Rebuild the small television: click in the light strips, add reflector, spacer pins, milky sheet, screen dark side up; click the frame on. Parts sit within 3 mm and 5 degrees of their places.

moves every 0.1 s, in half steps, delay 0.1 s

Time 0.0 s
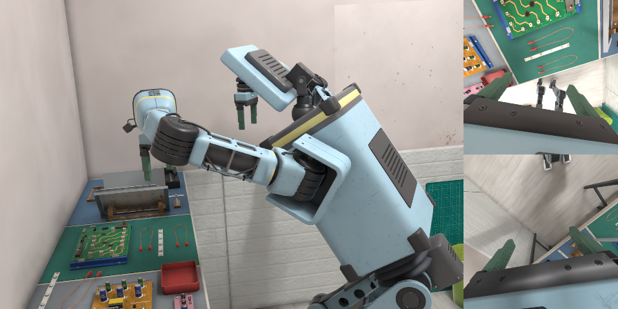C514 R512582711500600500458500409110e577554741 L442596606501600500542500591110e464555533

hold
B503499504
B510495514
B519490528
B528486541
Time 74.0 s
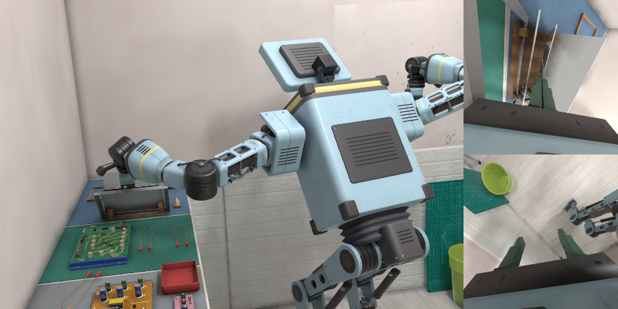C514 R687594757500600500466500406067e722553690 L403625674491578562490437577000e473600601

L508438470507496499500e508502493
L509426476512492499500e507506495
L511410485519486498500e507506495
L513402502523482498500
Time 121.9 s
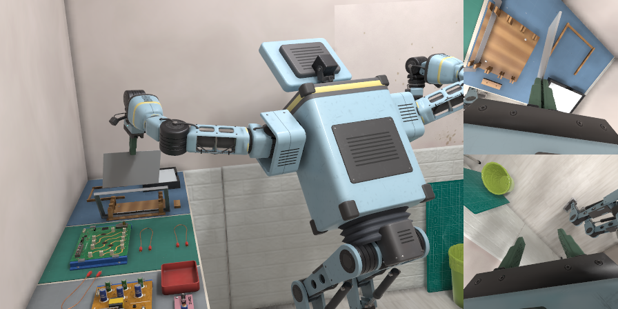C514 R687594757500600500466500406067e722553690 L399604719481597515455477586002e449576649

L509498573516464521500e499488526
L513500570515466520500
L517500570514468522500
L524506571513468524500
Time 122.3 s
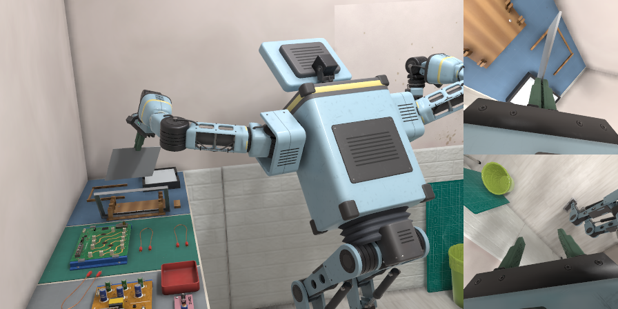C514 R687594757500600500466500406067e722553690 L401604735461590519439460568002e449574655

L526508570512468526500
L530510567512468526500
L534514567512468526500
L538518565513470528500
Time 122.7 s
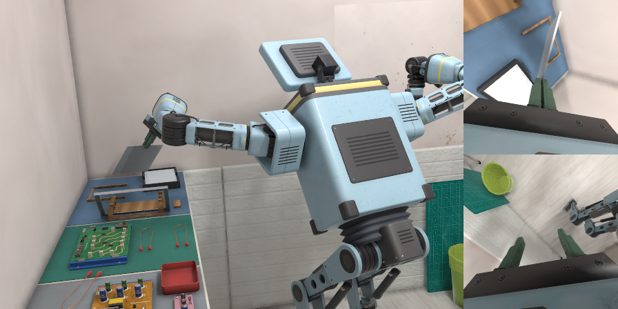C514 R687594757500600500466500406067e722553690 L407606750441579515434442548002e449573666

L541520564512472530500e517494577
L544524561511472532500
L545526559511474532500
L546536553511476532500
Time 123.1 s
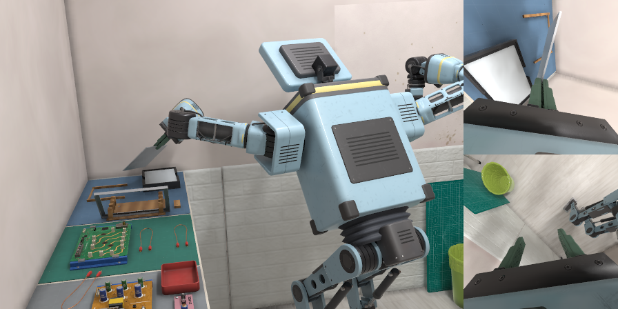C514 R687594757500600500466500406067e722553690 L416611764423563506441425528002e453572684

L546542548511476532500
L544550543513476533500e548530594
L541554535512478535500e555526588
L533556524511482532500
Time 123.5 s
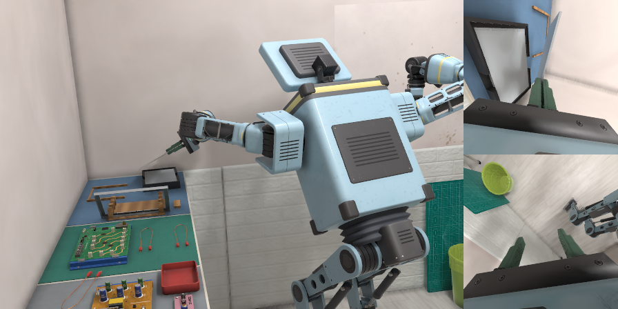C514 R687594757500600500466500406067e722553690 L426621775410543494457410510002e462578705

L524556516511484528500e549544561
L513546506509488522500e540532546
L508530502506492516500
L504516500503496508500
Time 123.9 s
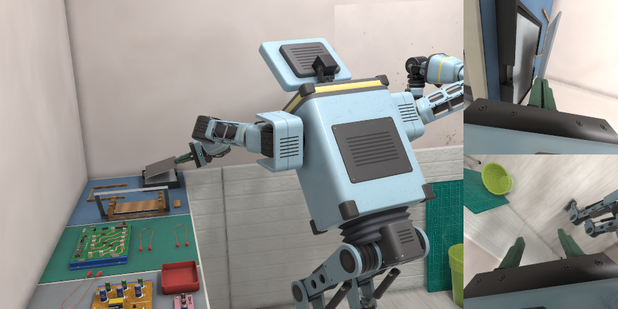C514 R687594757500600500466500406067e722553690 L431633779404524485476403498002e472586718

hold
hold
hold
hold
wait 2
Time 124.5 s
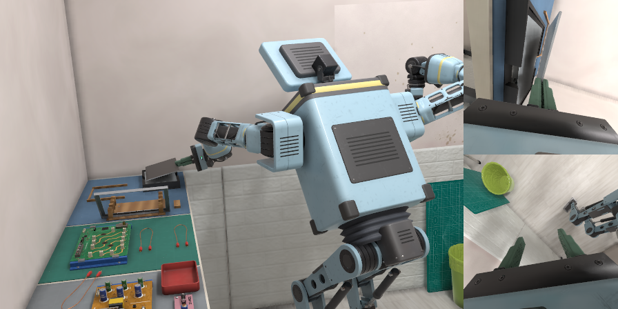C514 R687594757500600500466500406067e722553690 L432635779404521484479402497002e474588720

L498504499498500504500
L496510498496500505500
L496514500496500505500
L496514500496500505500
L498514499497500507500
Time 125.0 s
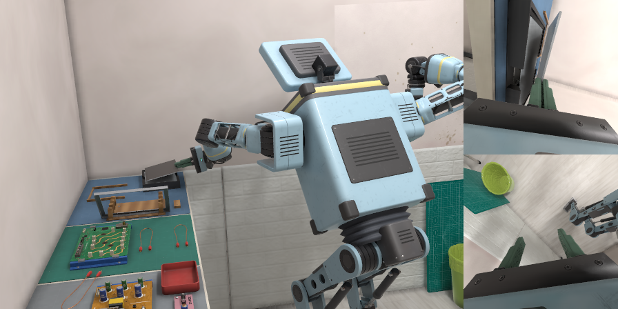C514 R687594757500600500466500406067e722553690 L431637779403519483481402499002e475590721

L502514501
L504512502500500504500
L501508503501500507500
L502512501502500510500
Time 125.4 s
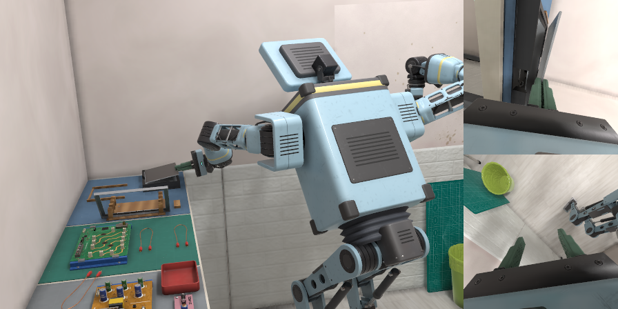C514 R687594757500600500466500406067e722553690 L431640779403515483485401500002e477593722

L504516500501500512500
L504514500499500511500
L502512501498500508500
L500510500499500506500
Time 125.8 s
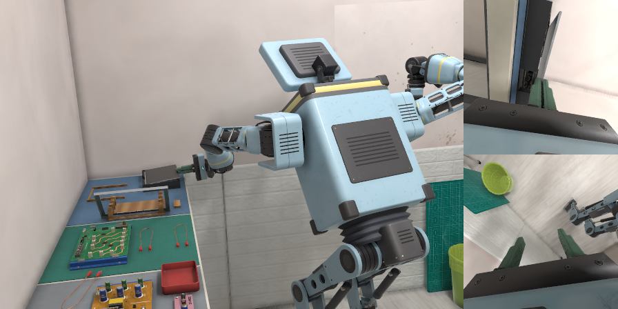C514 R687594757500600500466500406067e722553690 L432643779402508483492400499002e479597724

L500508500499500506500
hold
hold
hold
